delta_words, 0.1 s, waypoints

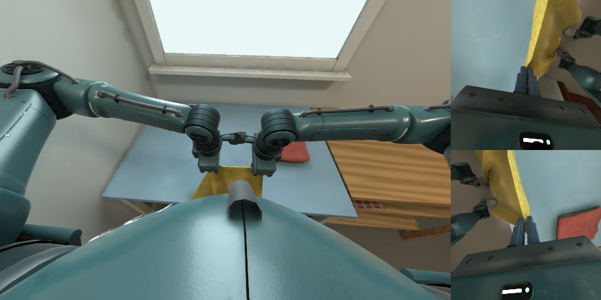R 94 414 253, -5 98 17, 4 -17 99, 7. L -35 411 261, 5 99 16, -5 17 -98, 2. Base. Head 5 52. Camera 616, 0 79 62, 100 0 0

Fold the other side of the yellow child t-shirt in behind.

R right 2 down 10 away 16 tipaway 1 open 1 L right 2 down 9 away 16 tipaway 1 close 2 B499500500
